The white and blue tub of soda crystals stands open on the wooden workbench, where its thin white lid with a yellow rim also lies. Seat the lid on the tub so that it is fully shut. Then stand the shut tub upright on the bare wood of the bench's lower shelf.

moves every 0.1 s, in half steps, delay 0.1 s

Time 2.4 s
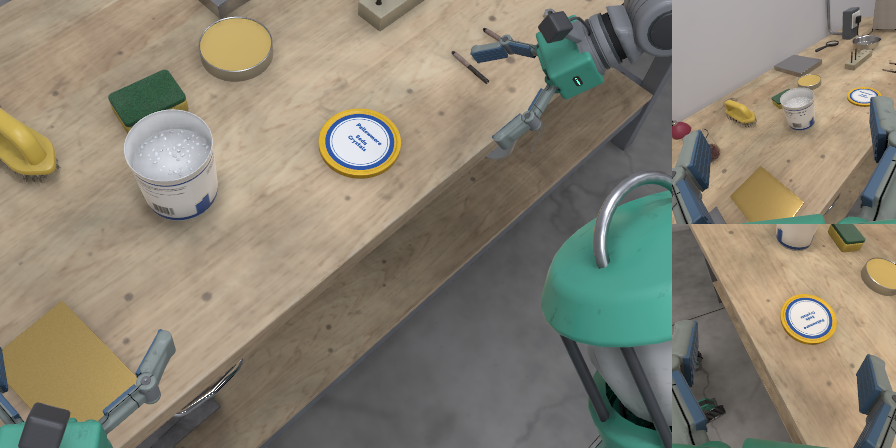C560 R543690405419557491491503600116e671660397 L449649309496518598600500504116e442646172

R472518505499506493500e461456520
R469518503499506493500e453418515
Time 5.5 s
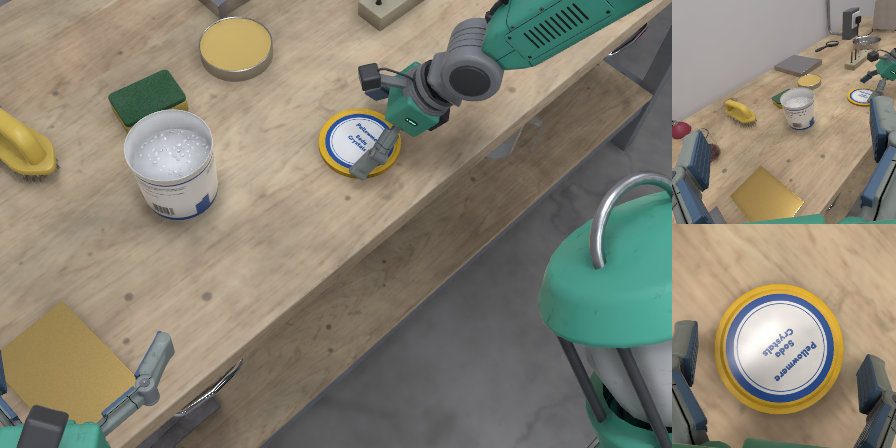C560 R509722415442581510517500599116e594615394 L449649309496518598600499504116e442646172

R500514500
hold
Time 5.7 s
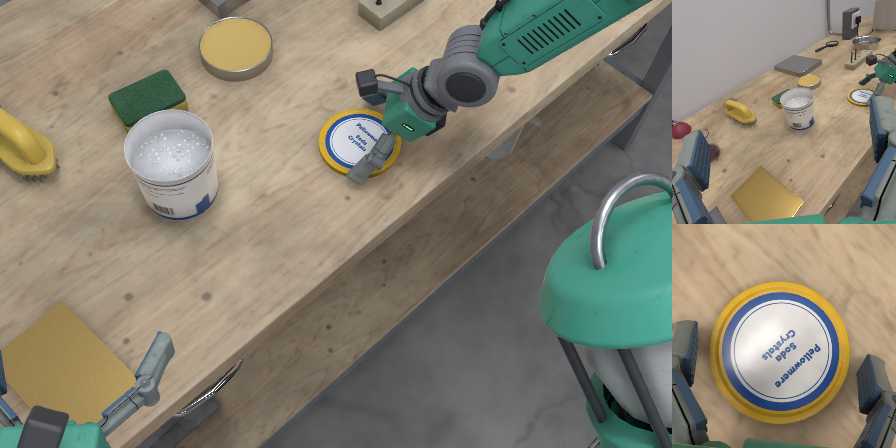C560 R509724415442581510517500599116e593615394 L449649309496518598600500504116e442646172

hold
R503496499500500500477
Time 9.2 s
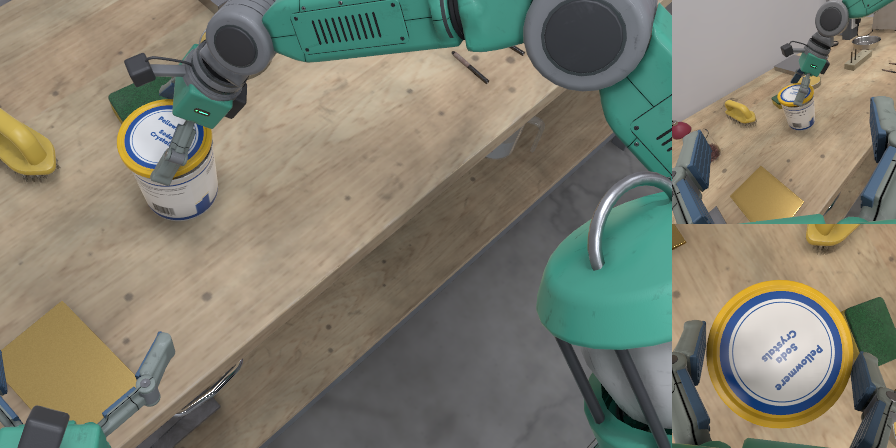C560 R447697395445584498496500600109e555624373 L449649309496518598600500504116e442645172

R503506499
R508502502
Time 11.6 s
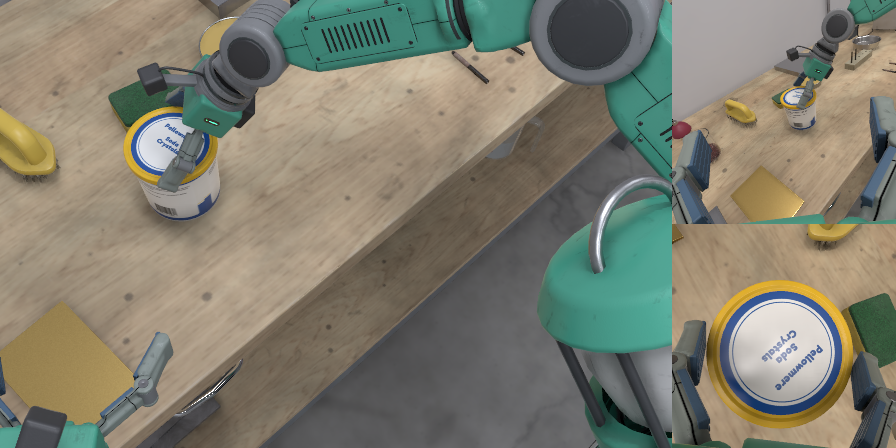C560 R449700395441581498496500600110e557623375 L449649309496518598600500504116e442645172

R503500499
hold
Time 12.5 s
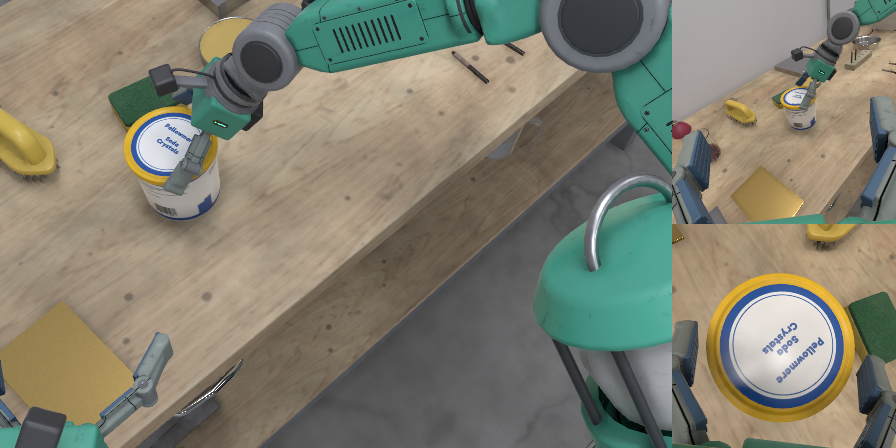C560 R452700395434575498496500600116e564621381 L449649309496517598600499504116e442645172

R534520501498500536500
R523532499498498536500
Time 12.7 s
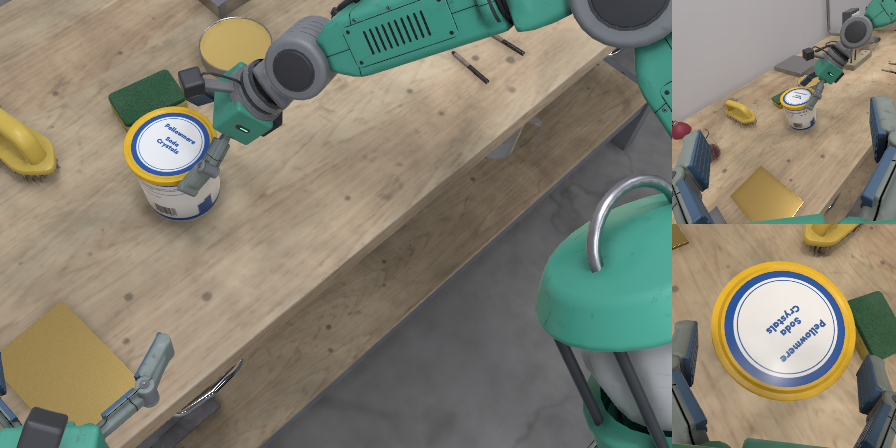C560 R456701395425567498497499600116e571623388 L449649309496517598600500504116e442645172

R512542500498498536500
R500544500498500536500
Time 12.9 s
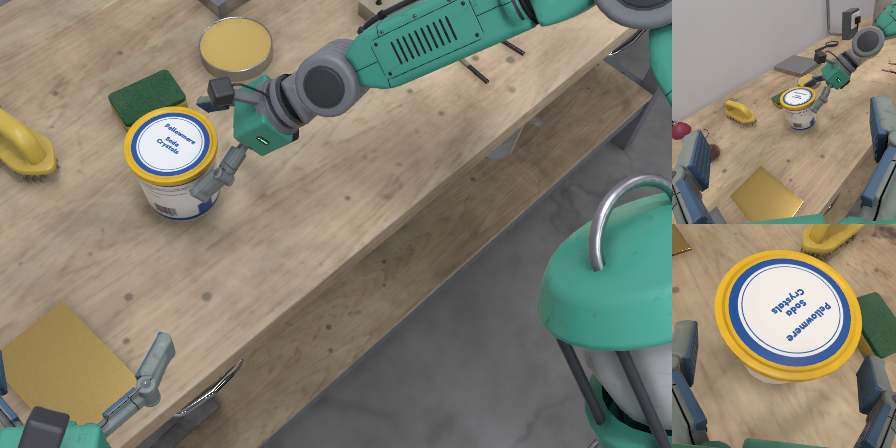C560 R458706395417556497496499600116e576632396 L449649309496518598600500504116e442645172

R491536500499500531500
R482526499498500524500
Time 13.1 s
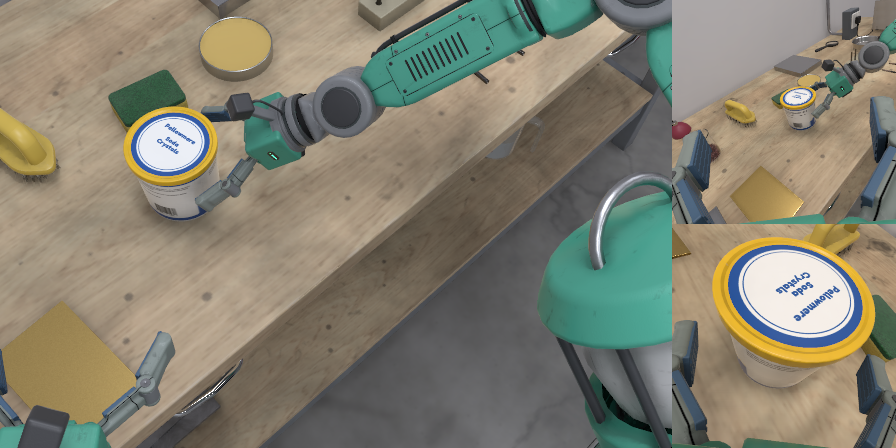C560 R457710395412548497496499600116e577639400 L449649309496518598600500504116e442645172

R473514499499500518500
R464508498498500515500
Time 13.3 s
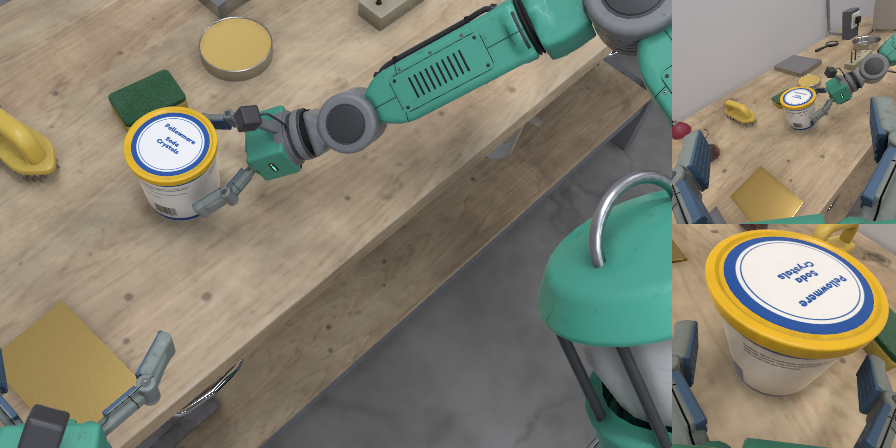C560 R454713395408539497497500600116e578653404 L449649309496518598600500504116e442645172

R463504497499500513500e477558496
R470504497500500509500e481544494
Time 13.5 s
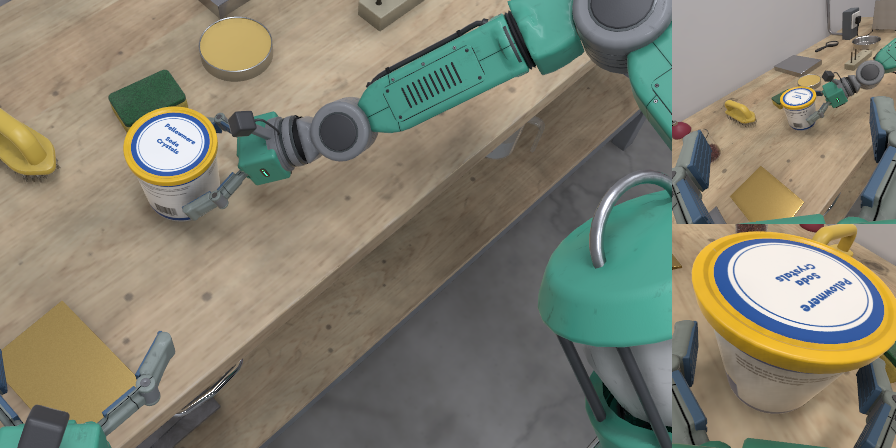C560 R450714395406534497497500600116e576659404 L449649309496517598600500504116e442646172

R483498497e489528496
Re494518499
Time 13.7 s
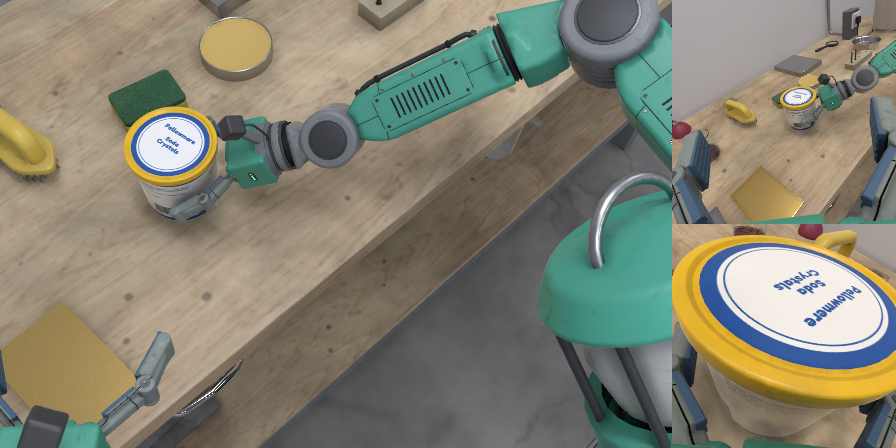C560 R447715395405532497497500600116e575661404 L449649309496517598600499504116e442645172

R504496500499500502500
hold
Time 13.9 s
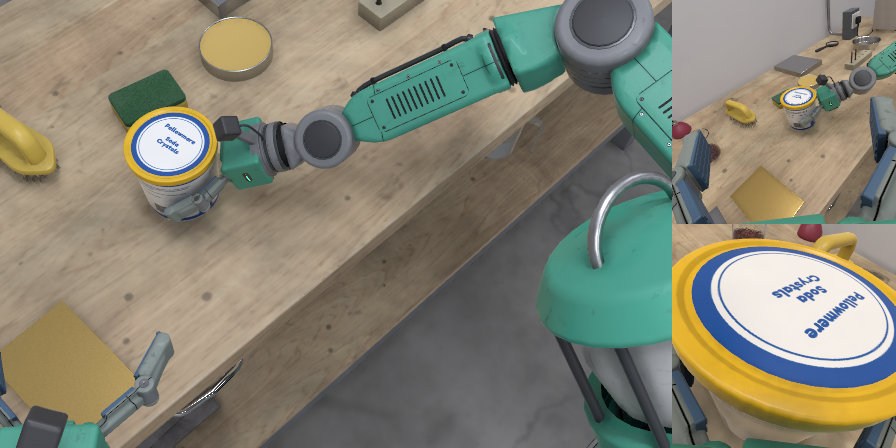C560 R446715395405532497497500600116e575662404 L449649309496517598600499504116e442645172

hold
R503496499502500501471
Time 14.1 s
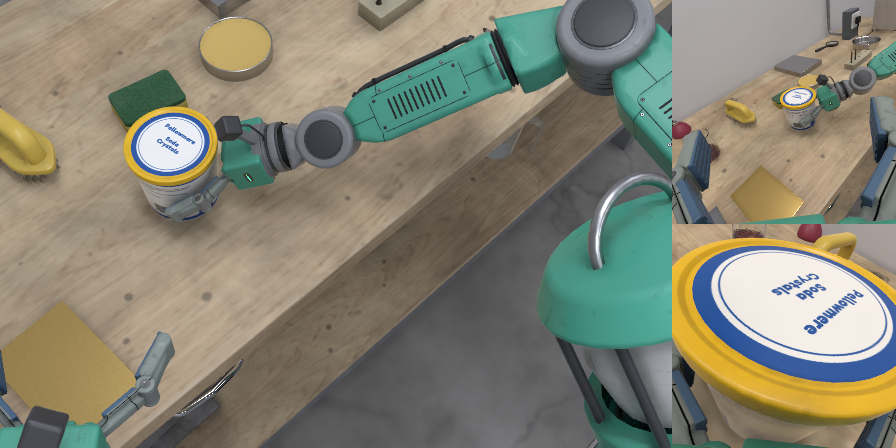C560 R447715395405531497497500600116e576662404 L449649309496517598600500504116e442645172

Re493498496
hold
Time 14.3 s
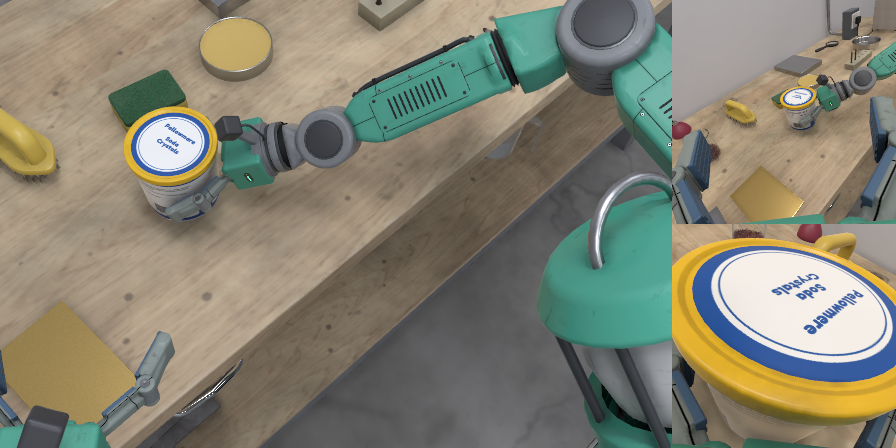C560 R447715395405531497497499600116e575662404 L449649309496517598600500504116e442645172

hold
hold
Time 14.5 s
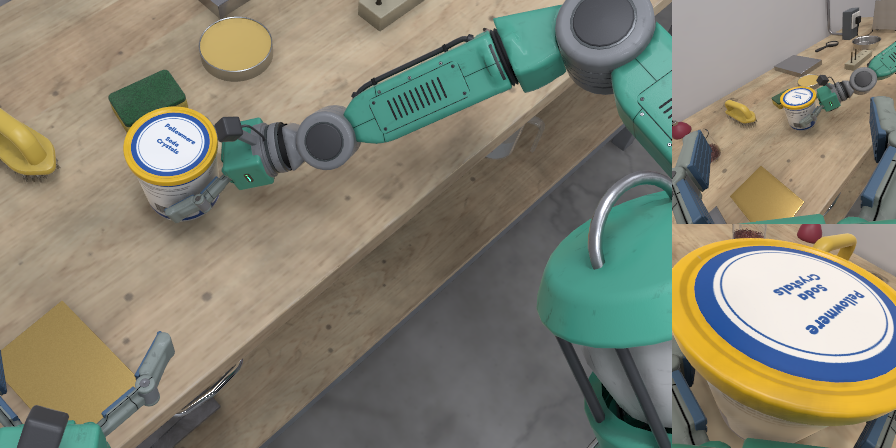C560 R447715395405531497497499600109e575662404 L449649309496517598600500504116e442645172

hold
hold
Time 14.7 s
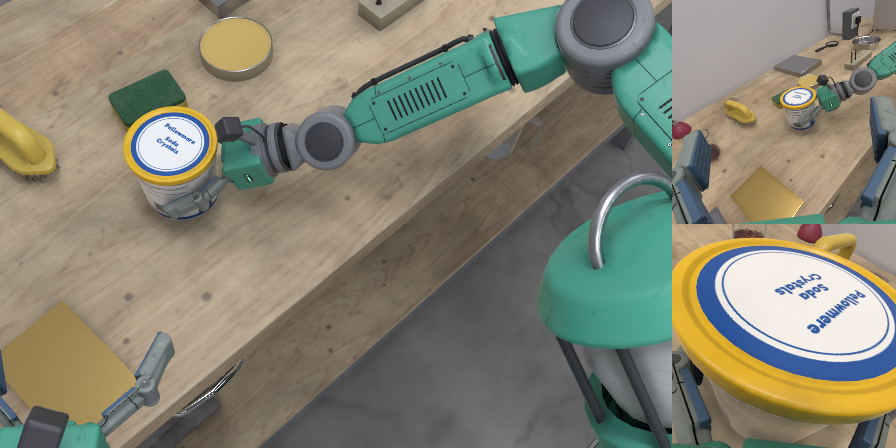C560 R447715395405531497496499600104e575662404 L449649309496517598600500504116e442645172

hold
R503486499
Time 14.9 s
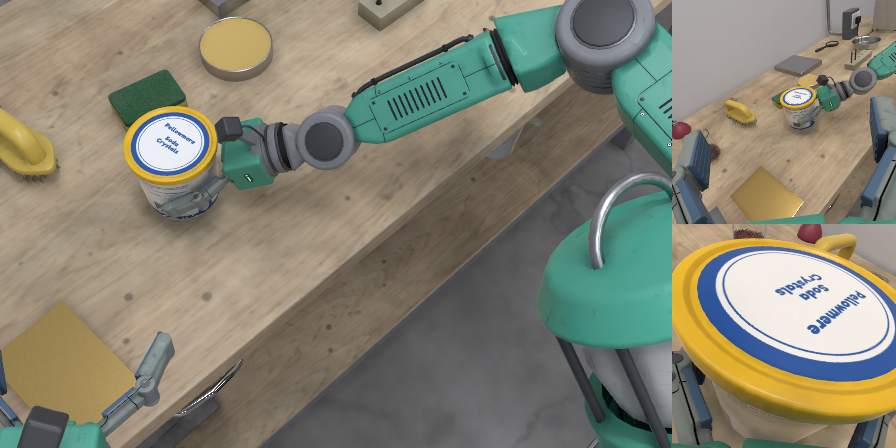C560 R447715395405531497497499600103e575662404 L449649309496517598600500504116e442645172

R503476499
R500462500
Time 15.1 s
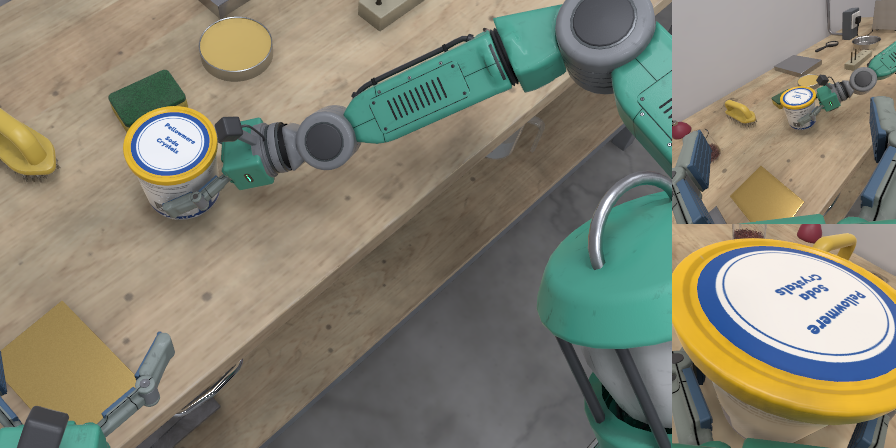C560 R447714395405531497497500600102e575660404 L449649309496518598600499504116e442645172

R503460499
R504470497
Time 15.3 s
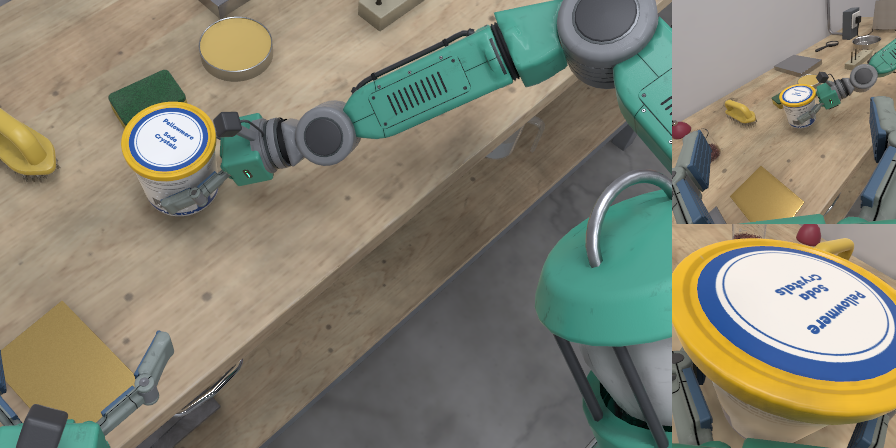C560 R446711395405531497497500600102e575657403 L449649309496518598600500504116e442645172

hold
hold
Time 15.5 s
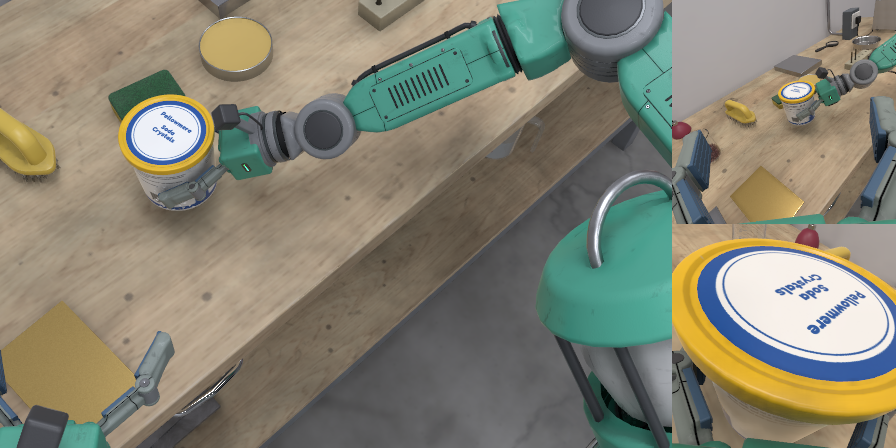C560 R446709395405531497497499600102e575656403 L449649309496517598600500504116e442645172

hold
R525492496499496502500 L510496499500502500500
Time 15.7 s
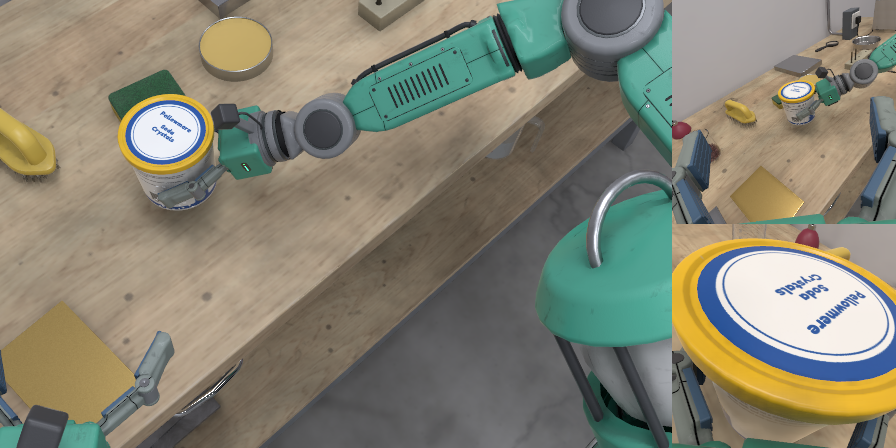C560 R446709395405531497497499600102e575656403 L449649309496518598600499504116e442645172

R549490491499494502500 L514496499500504500500e496504503
R579490487500492500500 L523496499500506500500e496506503
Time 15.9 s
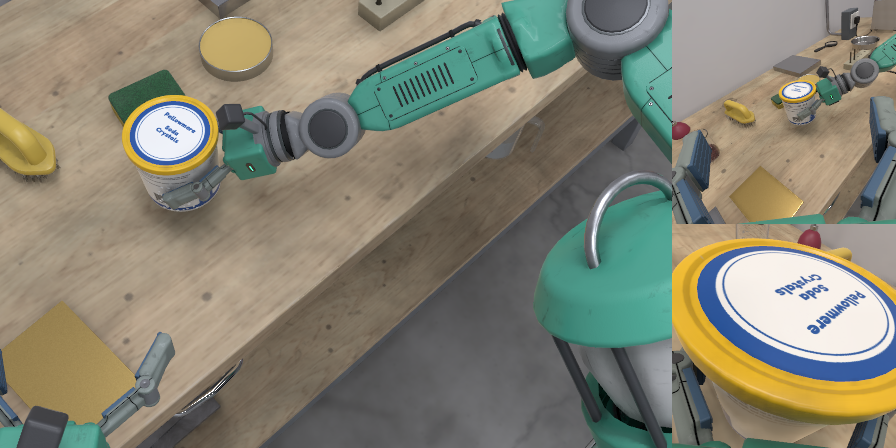C560 R449709394405531495495500600102e577656404 L449649309497518598600499503116e442645172

R596488480500488500500 L526496499500508500500e497504501
R607490477500486500500 L531496499502512501500e498502503
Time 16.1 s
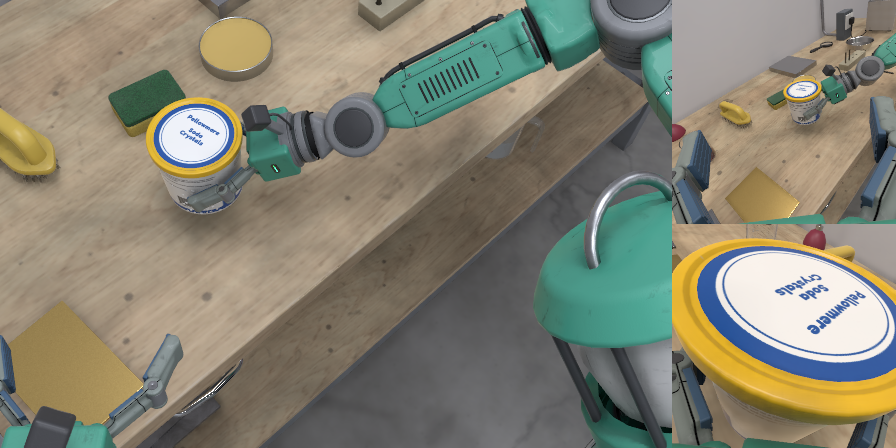C560 R458708392405531493492500600102e584655407 L451649309499518598600499501116e442646172

R609488477500484500500 L534496501500514500500e494504506
R612490476500484500500 L537498500500514500500e493506508
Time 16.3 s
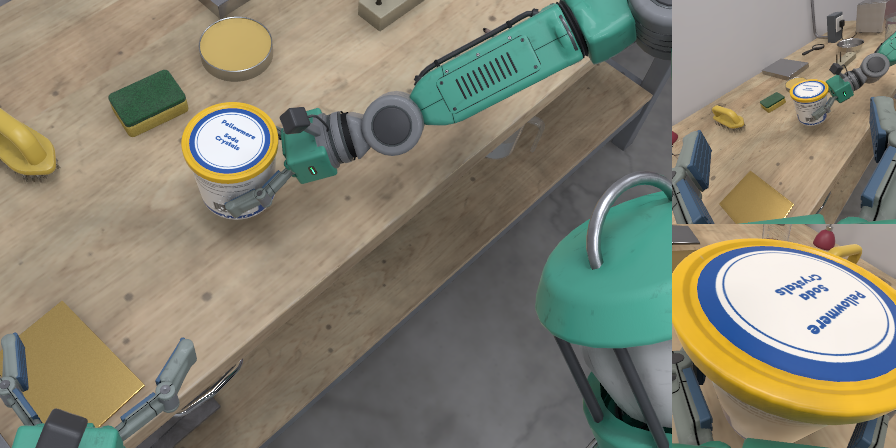C560 R472707389406531486486500599102e599655412 L455649309505517598600499495116e442647172

R610490475499484502500 L539498499500514500500e493506508
R610492475499486502500 L540498497500516500500e494504506
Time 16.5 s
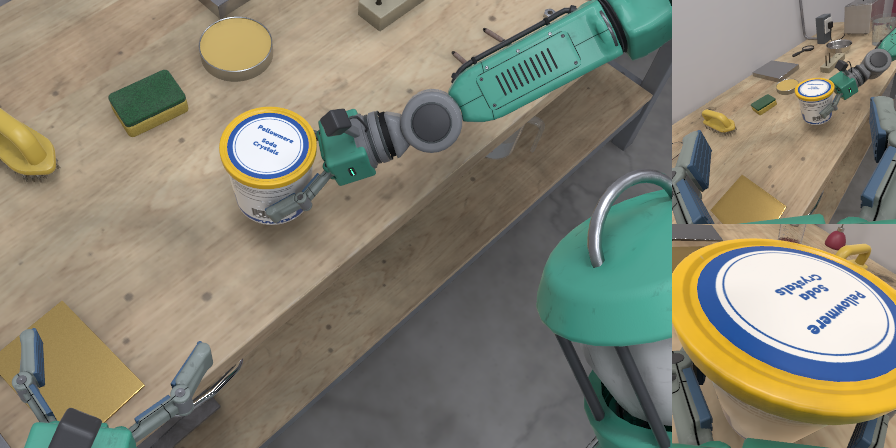C560 R481707388407531483482500598102e605655413 L458649309509517598600499491116e441648172

R609490477500486500500 L540496497499516502500e493502508
R609490477500484500500 L539496499499516502500
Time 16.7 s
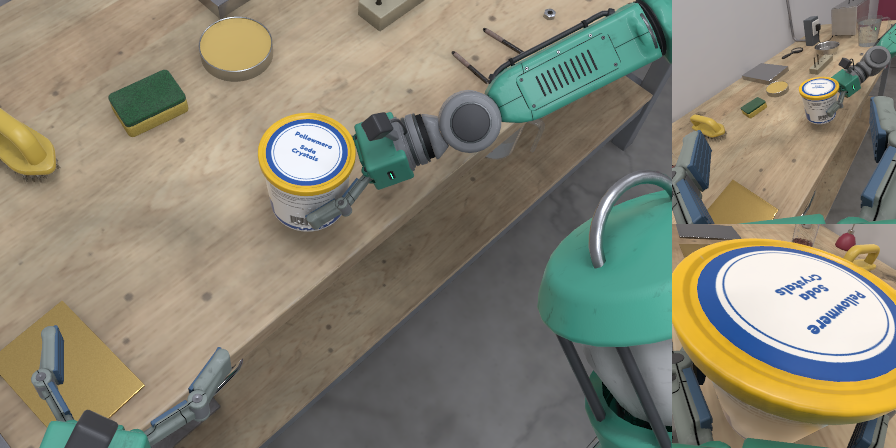C560 R495706385408531477476500597102e623658414 L463649309516517597599500484116e441649173

R610490475500484500500 L539498499500516500500
R612492476500484500500 L539498499500516500500
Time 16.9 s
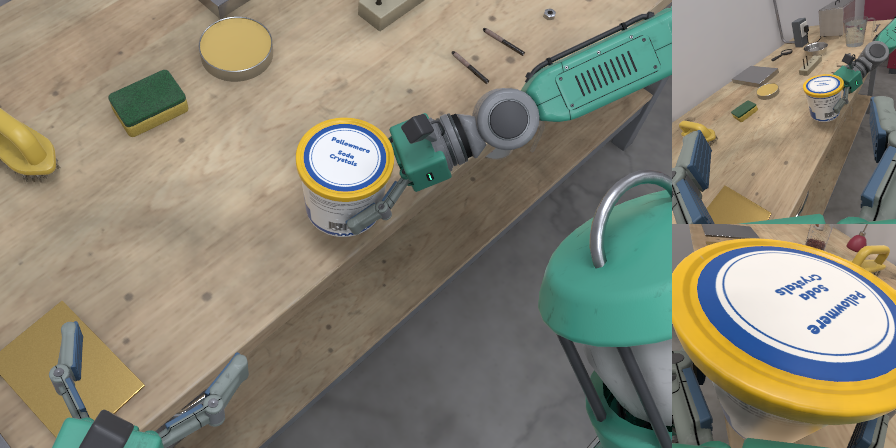C560 R507706382409531472471500596102e635662413 L466649308521518596598500478116e440649173

R612490476500484500500 L540498497500516500500
R610492475499486502500e616548457 L538498498500514500500
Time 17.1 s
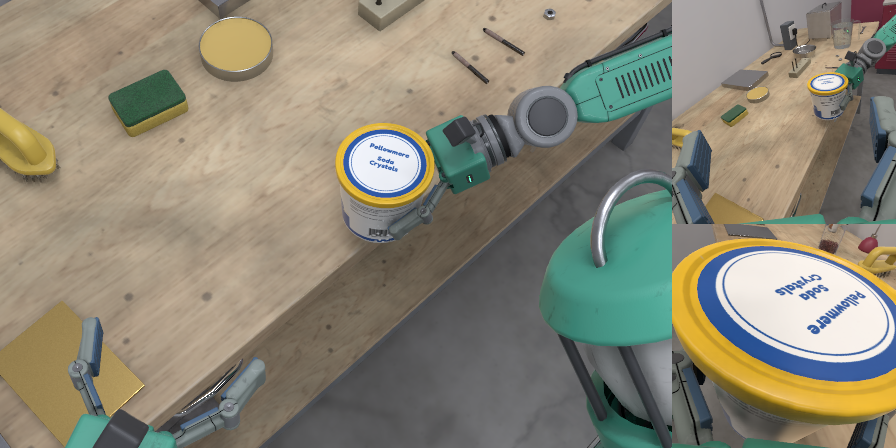C560 R515705380410531468467500594102e641664412 L469649308526518595597500474116e440649174

R610492475499486502500e608540451 L535498499500514500500
R609492474500484500500e602522445 L531496499500512500500
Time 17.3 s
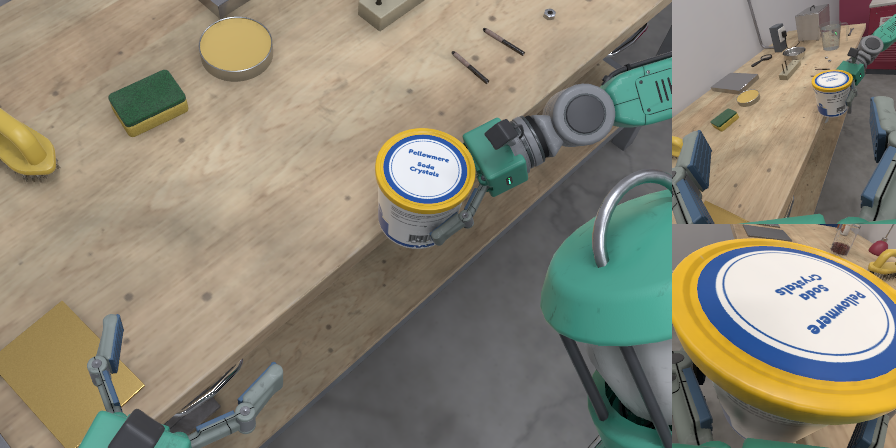C560 R530705377412530463461500592102e660670404 L474649308532518593595500468116e439649176

R601490476500486500500 L523498497500510500500
R580492481500488500500 L516498495
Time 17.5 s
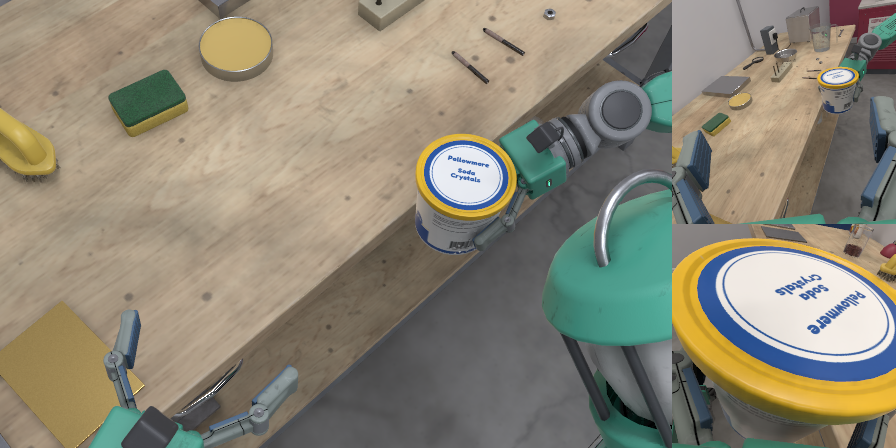C560 R541704375414530459457500590102e670671398 L477649308535518592593500464116e438649176

R554494485500492500500 L511498497502504501500
R526496490
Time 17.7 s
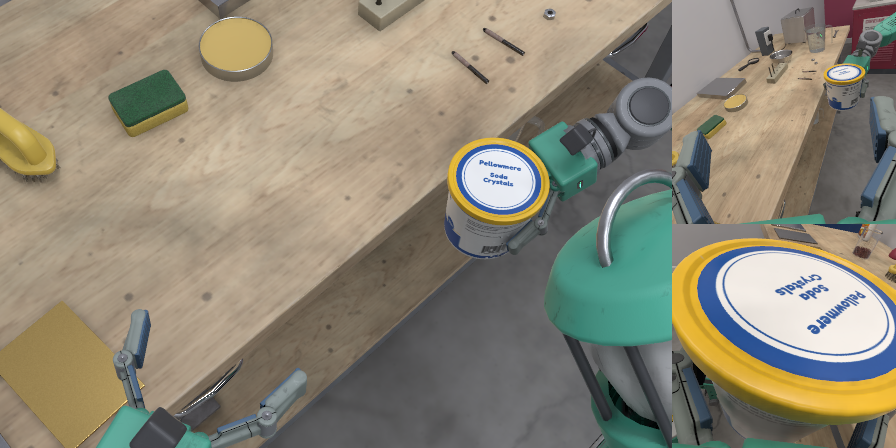C560 R547703374415530456454500589102e676670394 L478649308536518592593500463116e438648177

L501498498
R502496497500498500500
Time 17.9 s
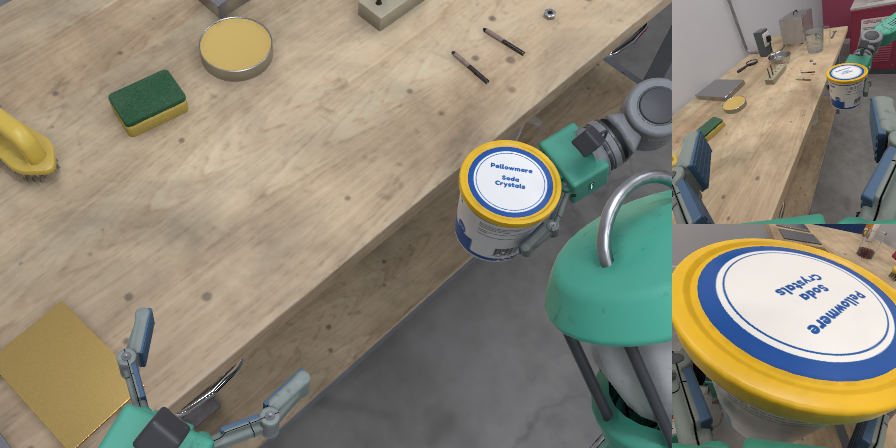C560 R548704373416530456454500589102e677670393 L478649308537518591593500463116e438649177

hold
hold
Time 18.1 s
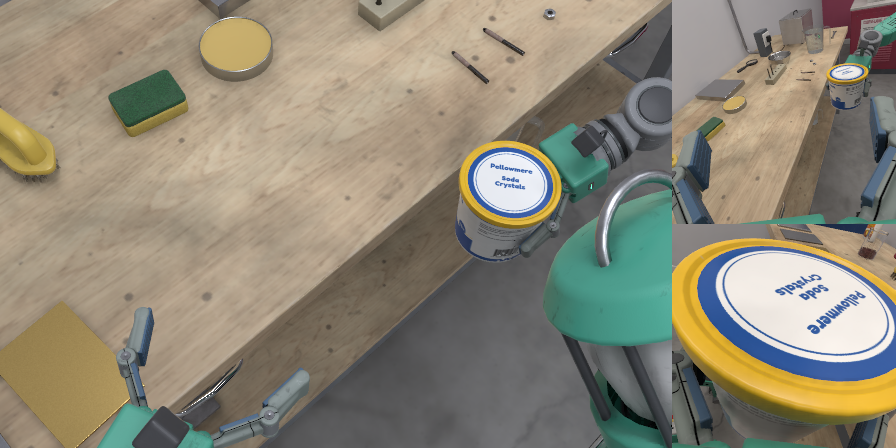C560 R548704373416530455453500588102e677670393 L478649309537518591593500463116e438648177

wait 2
R499496497 L501496494
hold
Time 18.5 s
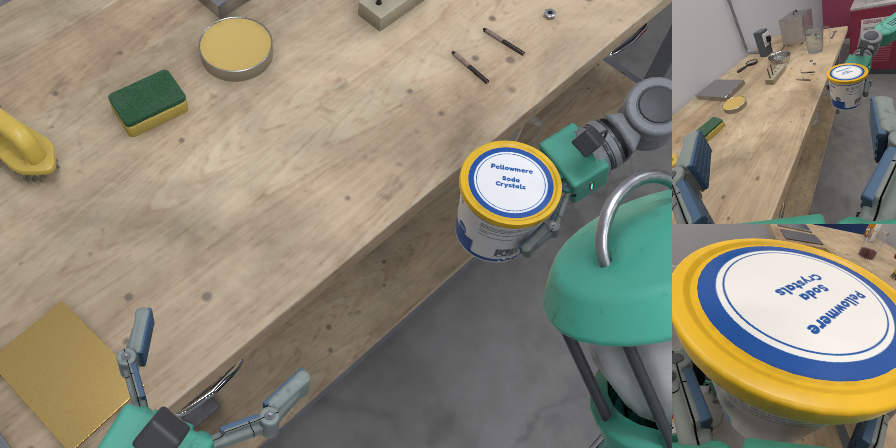C560 R548704373416530455453500588102e677670393 L478649308537518591593500463116e438649177

hold
R499494497 L502496497
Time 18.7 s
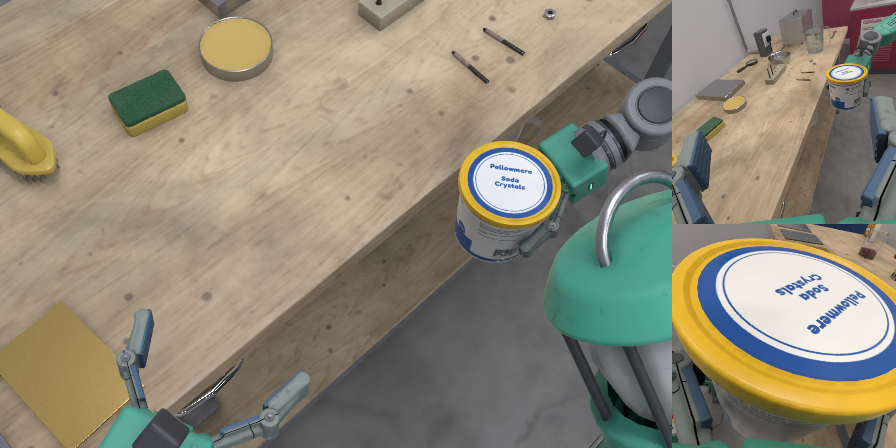C560 R548704373416530455453500588102e676670394 L478649308537518591593500463116e438649177

hold
hold
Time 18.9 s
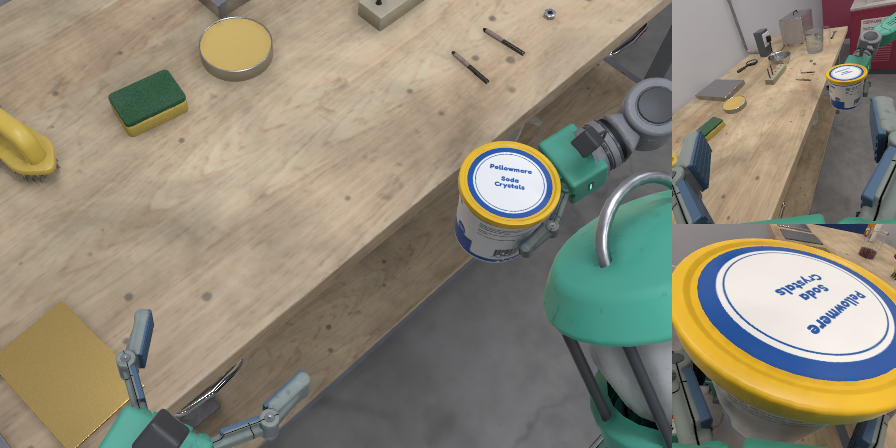C560 R548704373416530455453500588102e676670394 L478648308537518591593500463116e438649177

R502498497 L502500497
R502504497e499508502 L502506497e499508502
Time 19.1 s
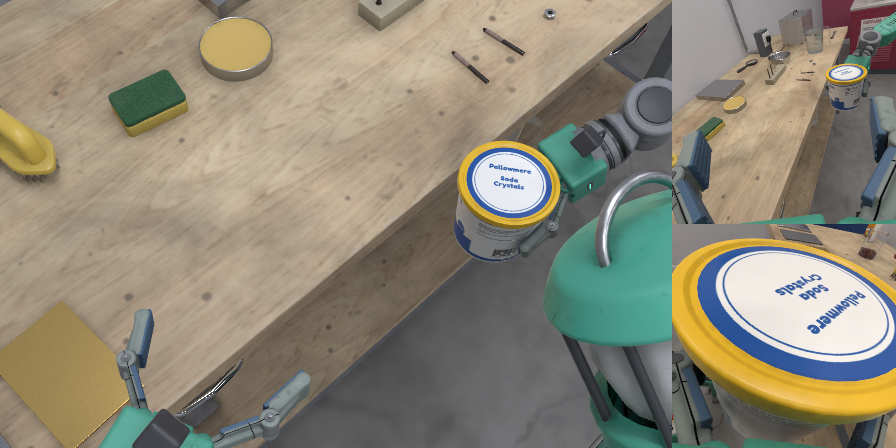C560 R548704373416530455453500588102e676670394 L478649308537518591593500463116e438649177

R501512498e499520502 L501514498e499518502
R501522498e499530502 L501524498e498528503
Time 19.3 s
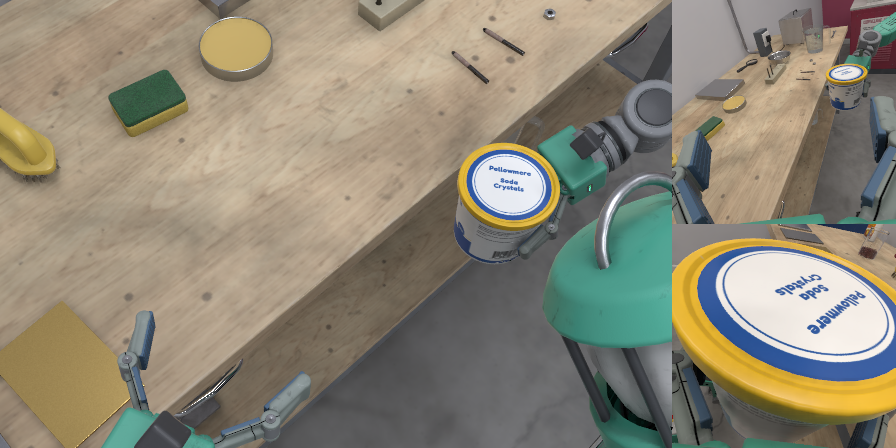C560 R548706373416530455453500588102e676672394 L478650308537517591593500463116e438651177

R501530498e499536502 L501532498e499536502
R501538498e499542502 L500540496e499542502
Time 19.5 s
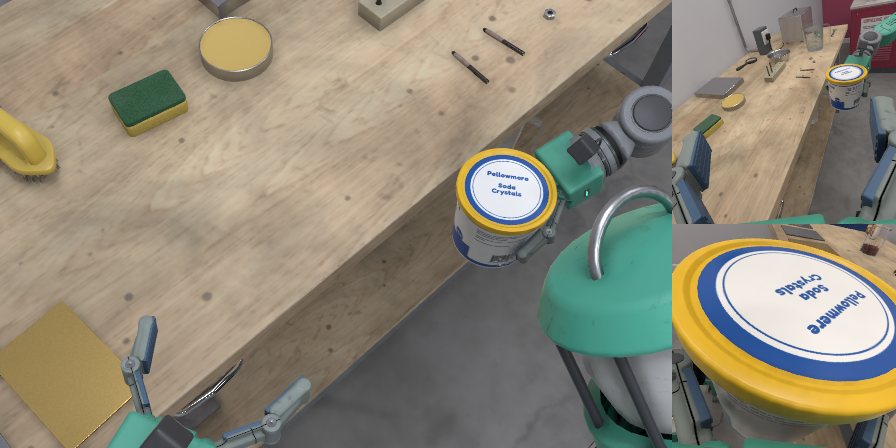C560 R548710373416530455453500588102e676676394 L478654308537518591593500463116e438654177

R501544498500500500500e497544501 L500548496e500546500
R502550497e496544503 L502550497e499546502
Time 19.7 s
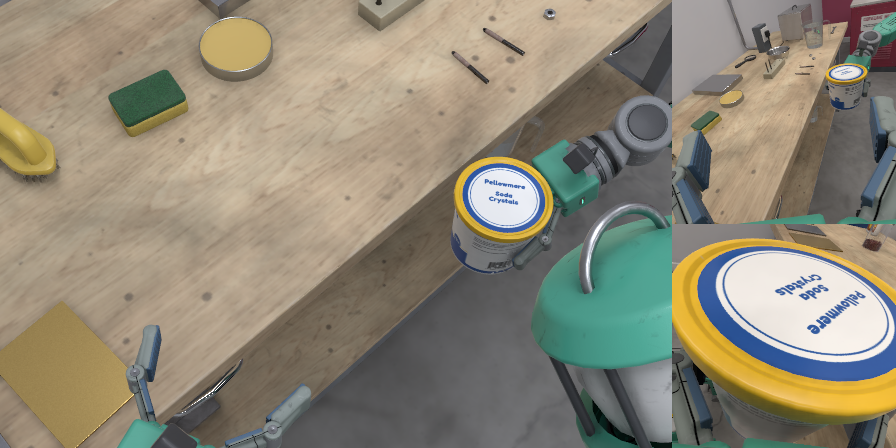C560 R548715373416530455453500588102e676680394 L478660308537517591593500463116e438659177

R501546498e496544503 L502548497e499544502
R501540498e499544502 L502542497e499542502
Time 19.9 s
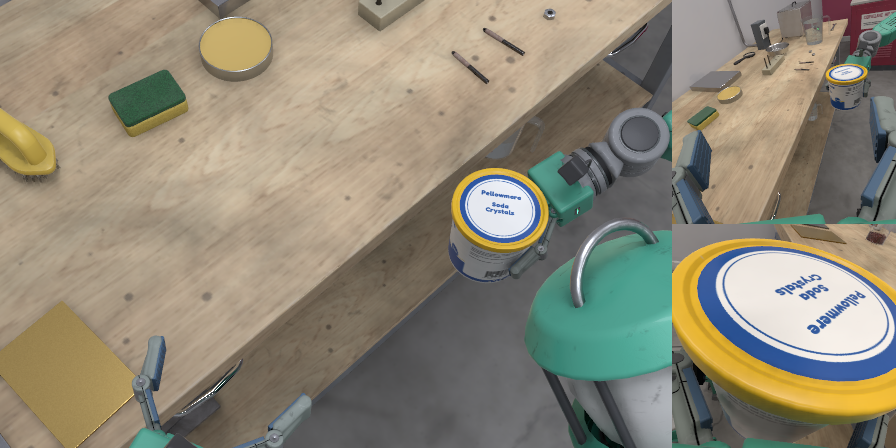C560 R548720373416530455453500588102e676685394 L478665308537517591593500463116e438664177

R502536497e500544500 L502540497e498542503
R502536497e499542502 L501540498e498542503
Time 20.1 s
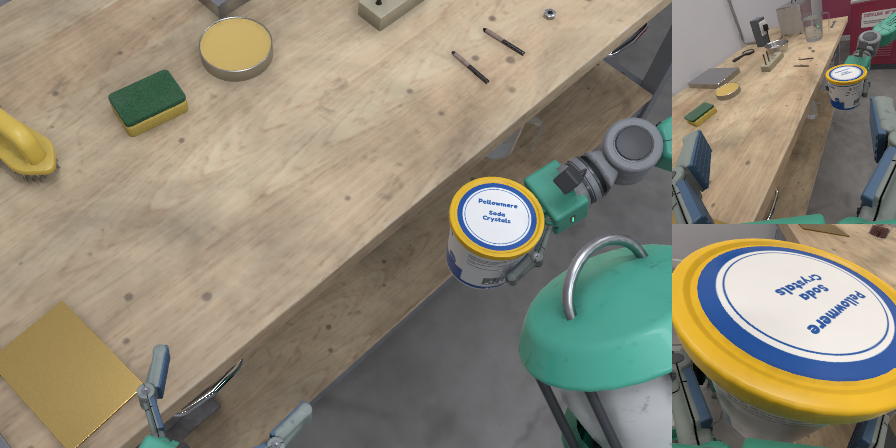C560 R548725373416530455453500588102e676690394 L478670308537517591593500463116e438669177

R501536498e499542502 L501538498e499540502
R500536500e499544502 L502538497e499542502
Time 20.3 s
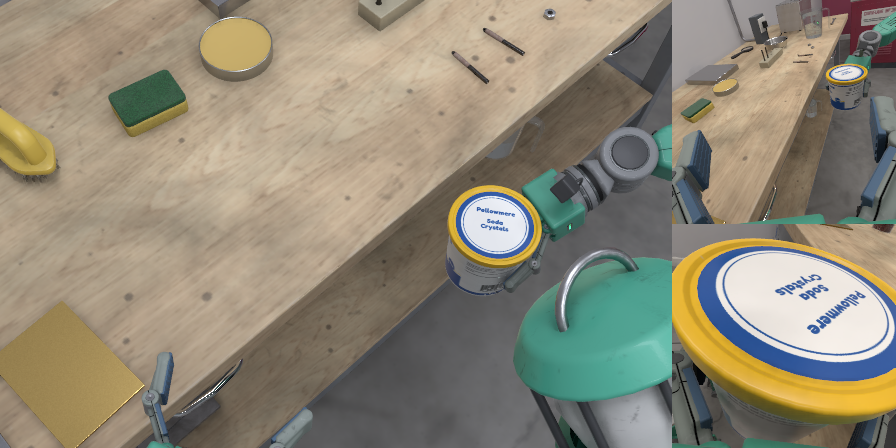C560 R548729373416530455453500588102e676694394 L478674308537517591593500463116e438673177

R501540498e499544502 L502542497e499544502
R502538497e499542502 L502540497e499542502
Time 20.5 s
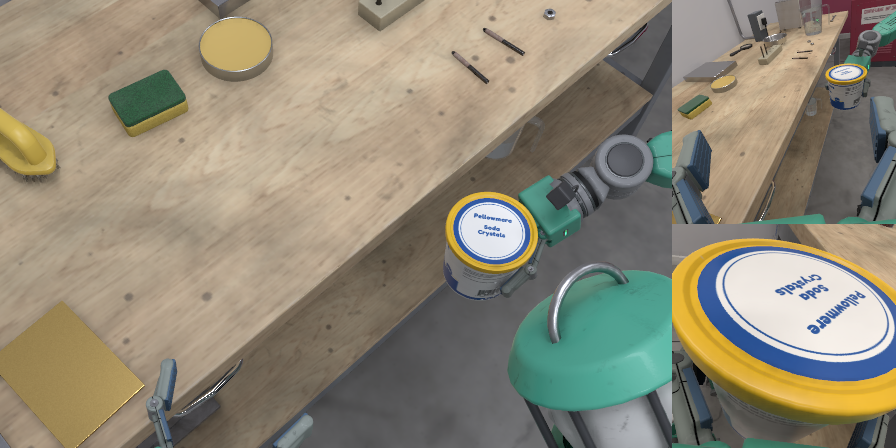C560 R548734373416530455453500588102e676699394 L478679308537517591593500463116e438678177

R501538498e499542502 L501540498e499540502
R501536498e500542500 L501538498e499542502
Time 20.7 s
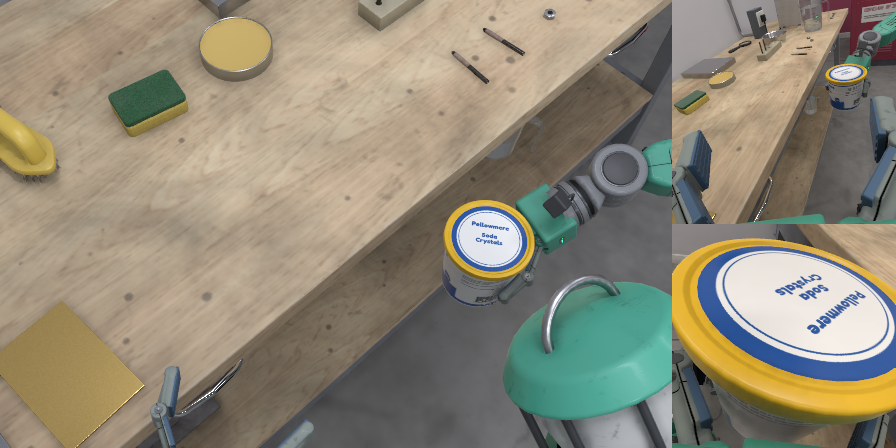C560 R548739373416530455453500588102e676704394 L478683308537517591593500463116e438683177

R501538498e499544502 L499540497e499544502
R502538497e500544500 L500542496e499544502
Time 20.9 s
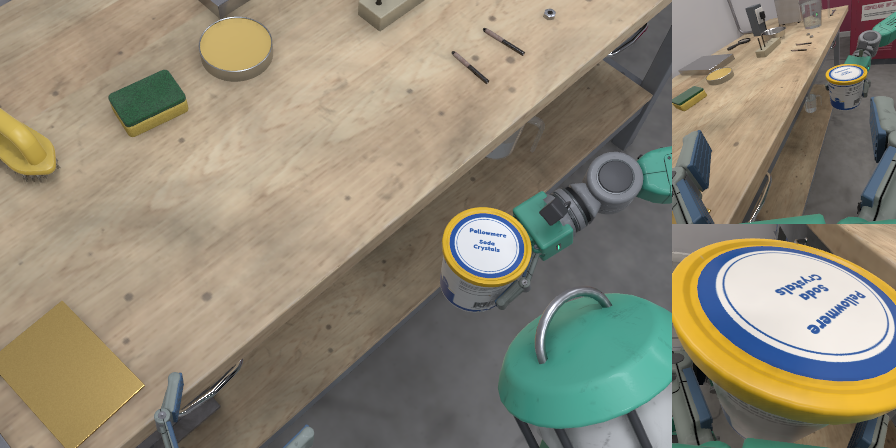C560 R548743373416530455453500588102e676708394 L478688308537518591593500463116e438687177

R502540497e499544502 L502542497e499542502
R501536498e499542502 L502536497e499540502
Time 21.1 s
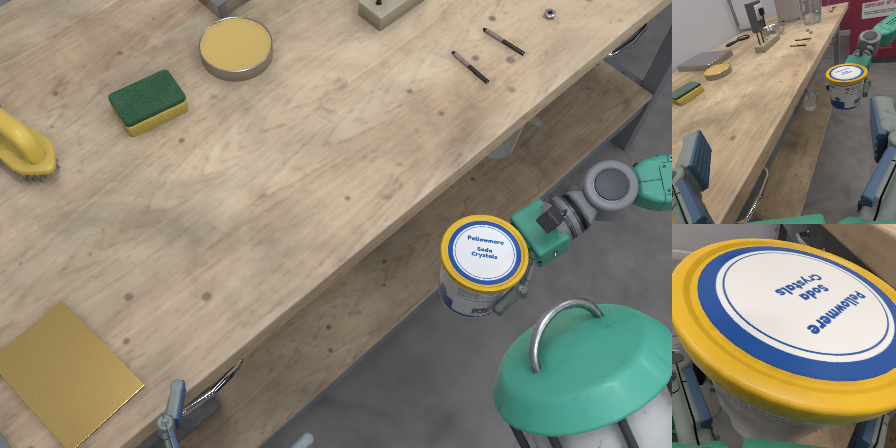C560 R548748373416530455453500588102e676713394 L478693308537517591593500463116e438692177

R500534500e499540502 L501536498e499538502
R501534498e499540502 L501536498e499538502
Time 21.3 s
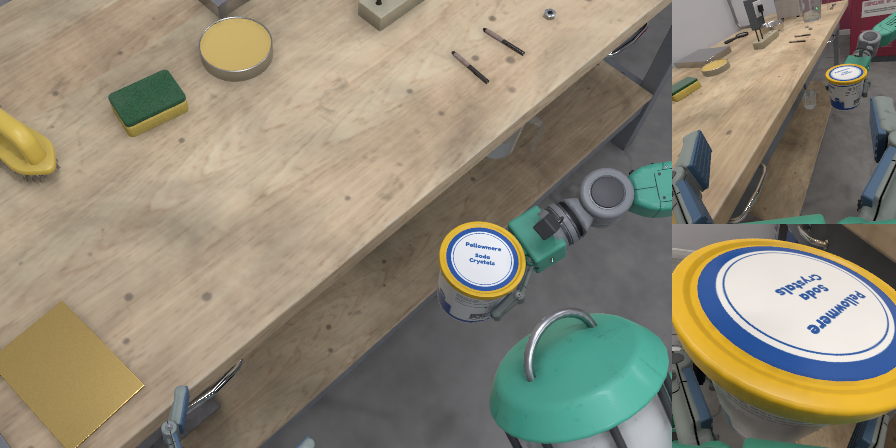C560 R548751373416530455453500588102e676715394 L478696308537517591593500463116e438694177

R501536498e499540502 L501540498e499540502
R501538498e499542502 L502540497e499542502
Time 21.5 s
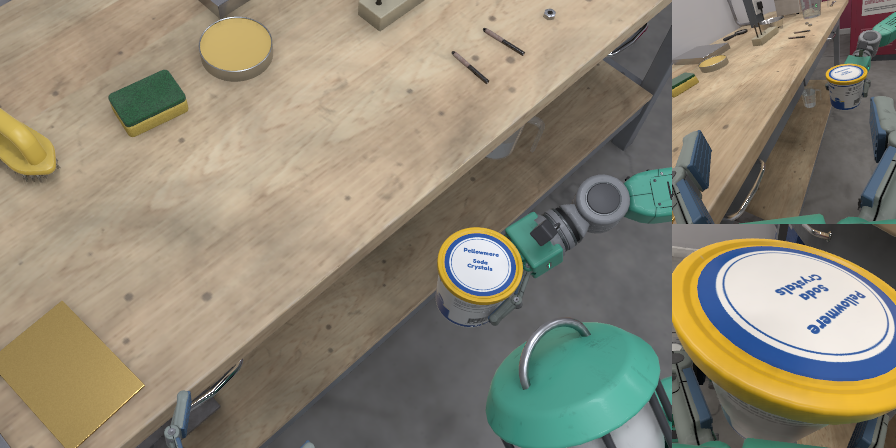C560 R548757373416530455453500588102e676722394 L478701308537517591593500463116e438701177

R501536498e500542500 L502538497e499542502
R501536498e500542500 L501538498e499540502
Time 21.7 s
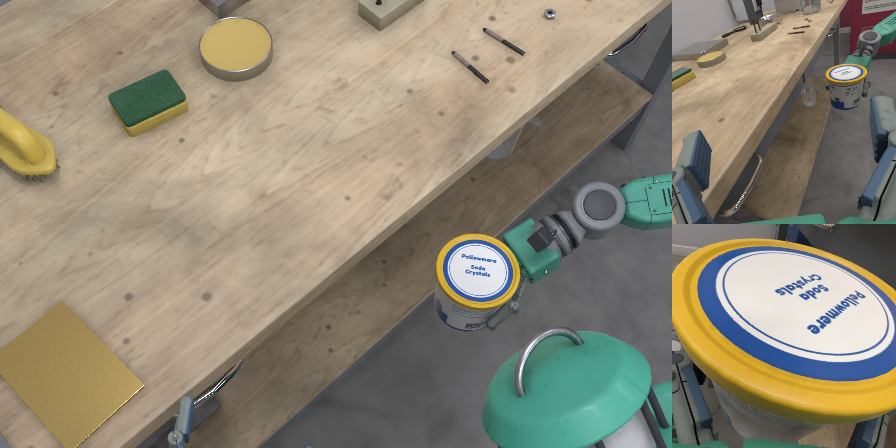C560 R548761373416530455453500588102e676726394 L478706308537517591593500463116e438705177

R501536498e500542500 L501538498e499540502
R501532498e500540500 L501534498e499540502
